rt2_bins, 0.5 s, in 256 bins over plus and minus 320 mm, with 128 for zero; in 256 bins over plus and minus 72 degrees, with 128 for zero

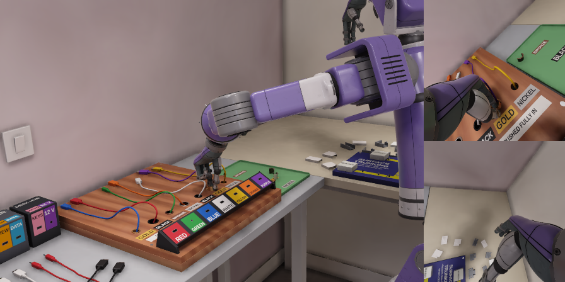R 562 -368 436, -44 18 -88, 83 -29 -47, 96, tips 15 -12 123, 21 106 124, 4 106 125, -13 107 122. L 469 347 53, -20 1 -98, -97 -15 19, 0, tips 15 -39 125, 16 -54 125, 7 -43 69, -10 -41 61. Base. Camera -763 1141 645, 80 -52 -29, -55 -83 -5

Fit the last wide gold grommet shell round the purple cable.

0 128 128 128 128 128 128 0 128 128 128 128 128 128 128 128 128 128 128 128 128 128 128 128 128 128 241 128 130 128 128 126 128 128 128 129 128 128 129 128 128 128
